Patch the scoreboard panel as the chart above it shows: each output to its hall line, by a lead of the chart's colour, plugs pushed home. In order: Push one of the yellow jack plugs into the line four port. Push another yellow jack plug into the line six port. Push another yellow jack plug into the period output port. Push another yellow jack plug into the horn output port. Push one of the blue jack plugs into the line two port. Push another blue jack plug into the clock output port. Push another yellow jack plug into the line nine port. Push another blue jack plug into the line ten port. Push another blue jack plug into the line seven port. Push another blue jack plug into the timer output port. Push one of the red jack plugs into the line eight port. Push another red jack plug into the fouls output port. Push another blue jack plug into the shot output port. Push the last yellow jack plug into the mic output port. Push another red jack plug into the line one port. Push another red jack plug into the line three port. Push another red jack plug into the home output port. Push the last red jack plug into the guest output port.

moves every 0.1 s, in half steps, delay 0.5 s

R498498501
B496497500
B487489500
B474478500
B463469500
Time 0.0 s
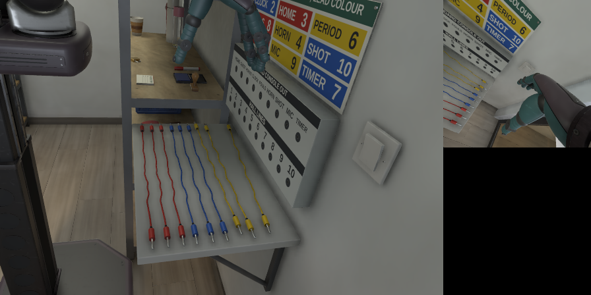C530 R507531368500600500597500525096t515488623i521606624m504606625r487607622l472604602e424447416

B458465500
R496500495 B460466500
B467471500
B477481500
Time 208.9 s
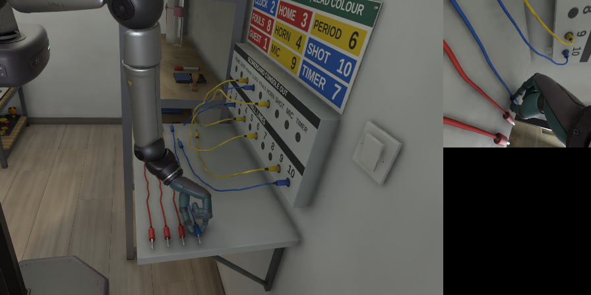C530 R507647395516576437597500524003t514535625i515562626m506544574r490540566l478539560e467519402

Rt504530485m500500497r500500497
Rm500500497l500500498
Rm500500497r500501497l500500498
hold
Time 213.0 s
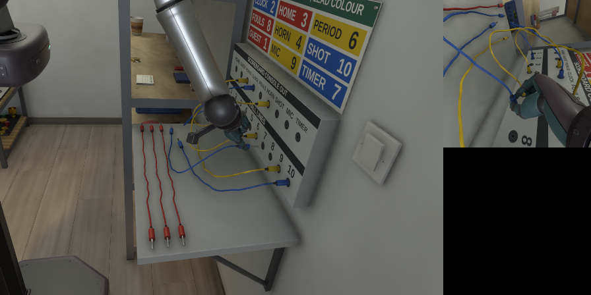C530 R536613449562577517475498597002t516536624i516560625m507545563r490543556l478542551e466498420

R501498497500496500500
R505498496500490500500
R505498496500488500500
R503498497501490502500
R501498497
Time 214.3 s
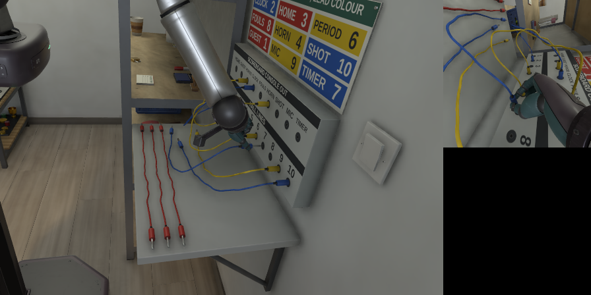C530 R537613448560577522468498595002t516536624i516560625m507545563r490543556l478542551e467500420

R508498503
hold
hold
hold
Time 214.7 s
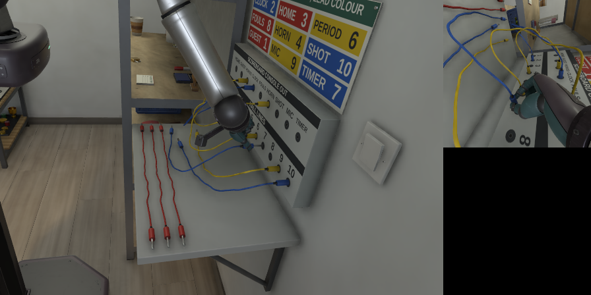C530 R539613449560577522468498595002t516536624i516560625m507545563r490543556l478542551e467501421

hold
hold
R504500500
R510500503
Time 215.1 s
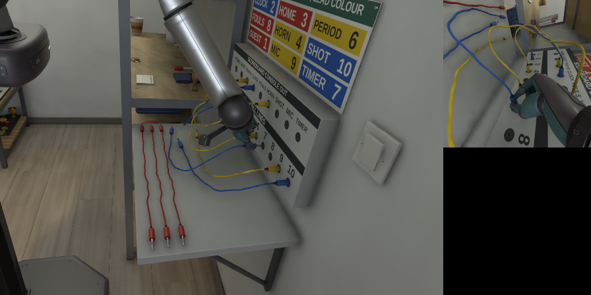C530 R540613449560577522468498595002t516536624i516560625m507545563r490543556l478542551e467502421

R514500503t499515495
R515498505
R517496504500500500500t499519493i503481492
R517498504t499522492i503478491
Rt500525490i504475489
Rt500528487i505472487
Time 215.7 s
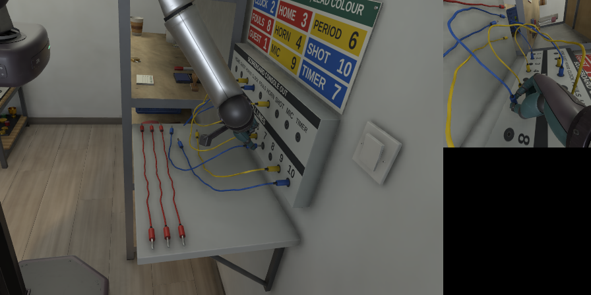C530 R541613450560577522468498595001t516536624i516560625m507545563r490543556l478542551e468503422

Rt501531486i506470485
Rt501532484i506468483
hold
hold
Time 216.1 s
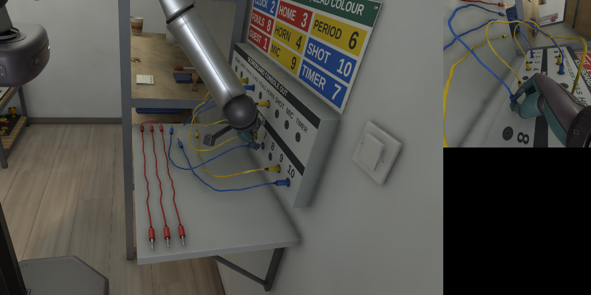C530 R543613450560577522468498595001t517536624i516560625m507545563r490543556l478542551e468504422

R501498502t500517494i503483494
R498498501t500499500i501500500
R494500500t500498500i500502500
R485500500t500496500i500504500
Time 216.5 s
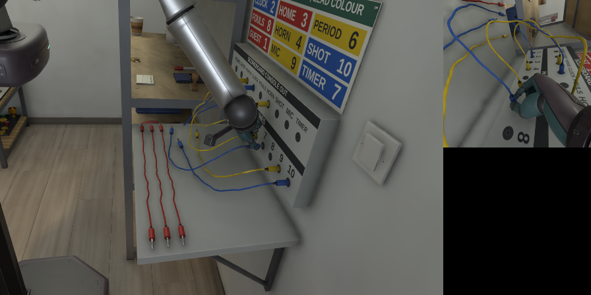C530 R543613450560577522468498595001t517537624i516560625m507545563r490543556l478542551e468504422

R470500495t499497500i499504500e494482485
R458500491t500498500i500502500
R462498491i500499500
Ri500499500
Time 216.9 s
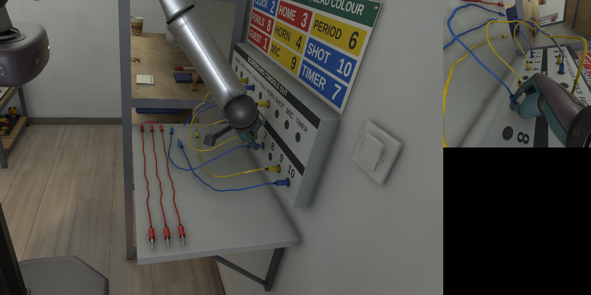C530 R543613450560577522468498595004t517534625i516562625m507545563r490543556l478542551e468504422

Rt500498500m500499502r500499502l500499501
Rt499497500i499501500m500497504r500498504l500499504
Rt499498500m500499504r500497505l501497504
Rm500500507r500499506l501499505
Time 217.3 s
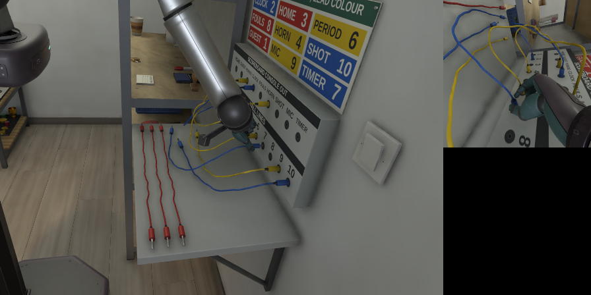C530 R538613449560577522468498595008t517531625i516564625m507545563r490543556l478542551e467501420

Rt499500500m500500506
Rt499506500i500495500m499500507r500500505l501500504
hold
Rt500506500i501495500
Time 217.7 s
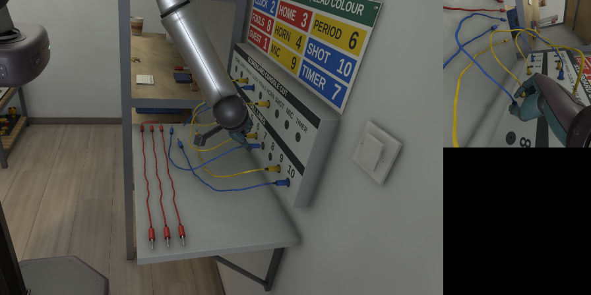C530 R537613449560577522468498595010t516529625i515565625m507543566r490541559l478540554e467500420

Rt500505500i501494500l500500501
Rt500505500
Rt500501500i500494500
Ri500494500
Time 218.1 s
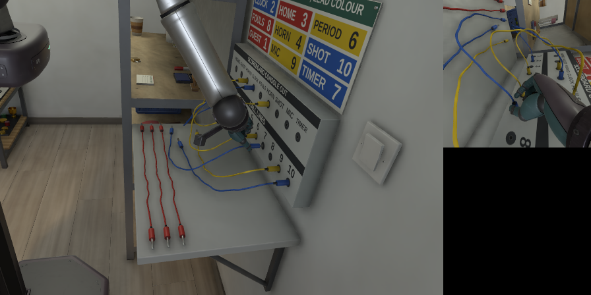C530 R537613449560577522468498595003t515534625i515561626m506543574r490540566l479539559e467500420

Rt500505499i500497499
Rt501513496i502490496m501500498r500500498l500500498
Rt502520493i503484493m501500497r500500497l501500497
Rt502520492i504482492m500500497
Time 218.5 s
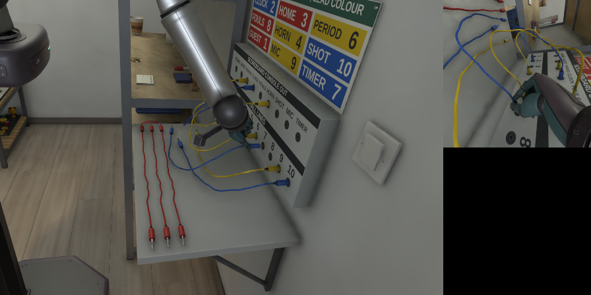C530 R537613449560577522468498595000t515537625i516556626m506543575r490540566l479539560e467500420

R504498500m500500497r500500497l501501497
R511500502t501519493i499482492m500500497r500500497
R519500505i492489495m500500497l500500498
R527498509m500500497r500500497l500500498
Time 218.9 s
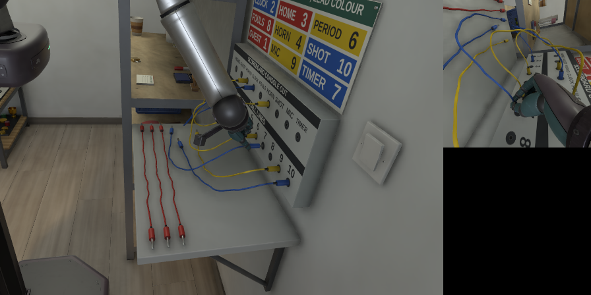C530 R537613449560577522468498595000t515538625i516554626m506543573r490540564l479539558e467500420

R537496513i493486494m500500497l500500498
R543496516i499481492m500500497r500501497l500501498
R533494513m500500497l500501498
Rm500500497r500501498
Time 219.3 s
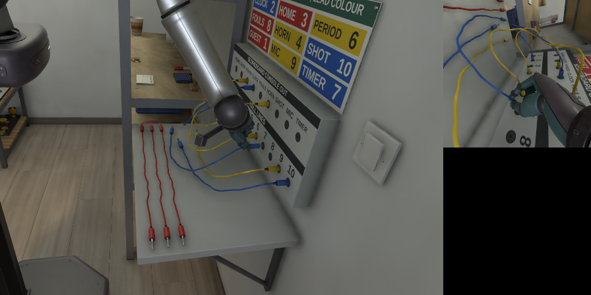C530 R538613449560577522468498595000t516541624i526551625m506543569r490540561l479540555e467501420

hold
Ri492484493m500501499r500501499l500501499
hold
hold
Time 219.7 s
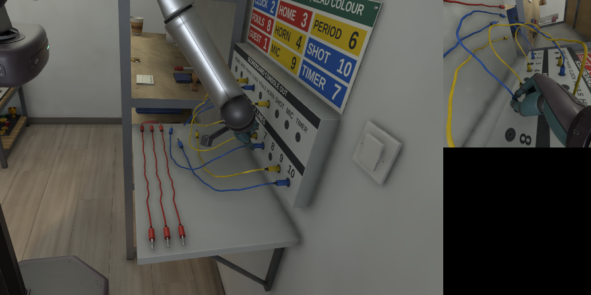C530 R542613450559578521468498595000t522542624i525555626m506544565r490541558l478541552e468504421

Ri498481492m500501499r499501499
R514490509
R512490508t496514494i499482492
R505492502t495506497i498490495m500499504r500499502l501499502
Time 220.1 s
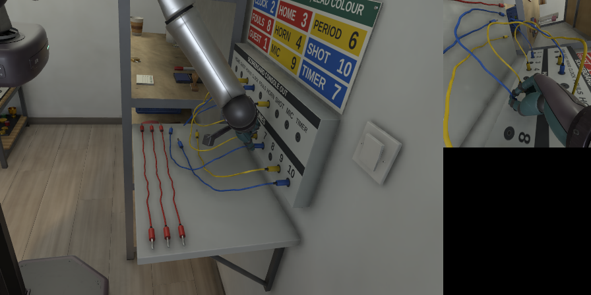C530 R542614449559578521468498595000t521542624i522555626m506544563r490542557l478542551e468504422

R500490500t495494500i498502499m500498507r500499504l501499503
R497488497t496488500i498512500m500499510r500499506l501498507
R490486497t496487501i498513501r500499505l501498506
R481490497t496489501i498511501m500500505r500500502
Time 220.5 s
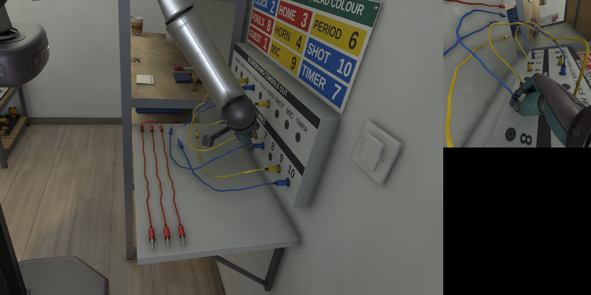C530 R542614450559578521468498595000t520542624i518554626m506545562r490543556l478542551e468504422

R478496498t498496500i499505500r500500502l500500502
Rt499500500i500500499r500500502l500500502
R491498499t500502500i500498500
Rr500500502
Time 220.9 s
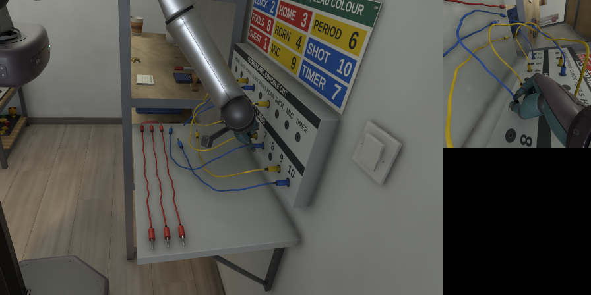C530 R541613450560577522468498595007t516531624i515562625m506544572r490541562l479539557e468503421

Rt501501500
Rr500499501
Rt500503500i500497500
Rt500505500i501494500
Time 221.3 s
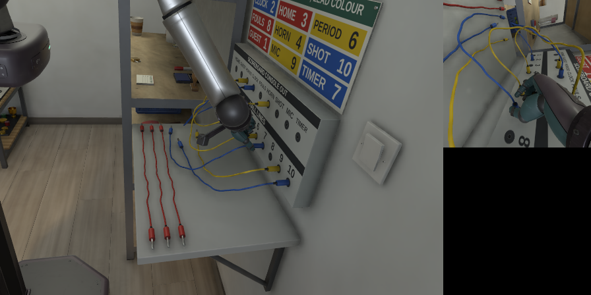C530 R539613450560577522468498595011t514528624i515565625m506543574r490541564l479539560e467501421

Rt500505500i501494500
Rt500505500i501494500
Rt500505500i500494500
Rt500505500i500494500
Rt500505500i501494500
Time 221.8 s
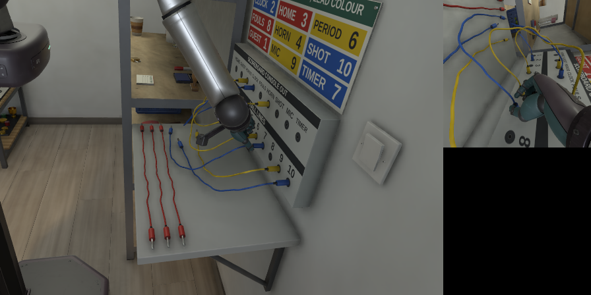C530 R539613449560577522468498595007t515531625i515562626m506543574r490540566l479539560e467501421

Rt500506500i501493499
Rt500501499i501493498
Rt500508497i501491497m500500499l500500499
Rt501511496i502489496m500500497r500500497l500500497
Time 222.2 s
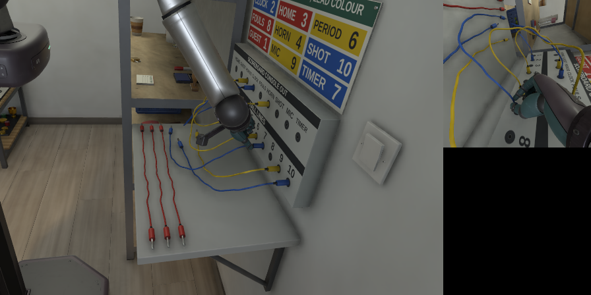C530 R539613449560577522468498595000t515537625i516555626m506543574r490540566l479539560e467501421

R504498500l501500497
R514498503m500500497r500500497
R524496508t500510497m500500497r500500497l501501497
R536496510m500500497
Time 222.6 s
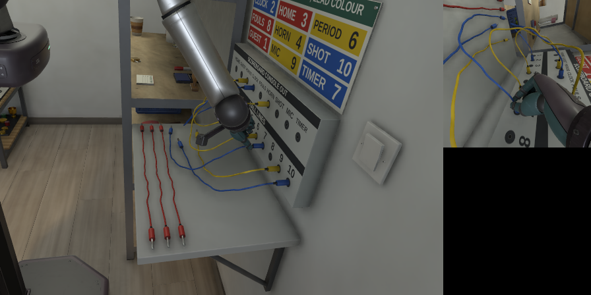C530 R539613449560577522468498595000t515537625i516552626m506543574r490540566l479539559e467501421

R536496510t500511497i502488496m500500497r500501498
R531498509t498512496i502486495m500500497r500501498l500501498
Rt497513496i502485495
Rt496515495i501484494m500501498r500501498
